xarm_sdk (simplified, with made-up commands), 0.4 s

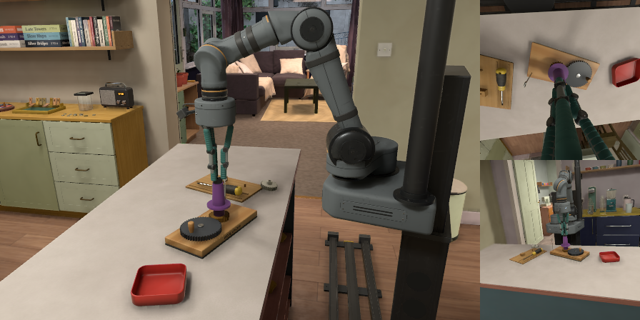R 413 255 155, 0 1 -100, -79 62 0, 16. Base. Camera -56 1077 520, 42 -85 -33, -90 -43 -2
arm.set_servo_cartesian([412.6, 255.5, 154.6, 179.8, 0.5, -128.2])
arm.set_gripper_position(107)
base.move(0.0, 0.0, 0.0)

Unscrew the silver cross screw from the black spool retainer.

arm.set_servo_cartesian([412.7, 255.1, 154.7, 179.5, 0.2, -166.9])
arm.set_gripper_position(1)
base.move(0.0, 0.2, 0.0)
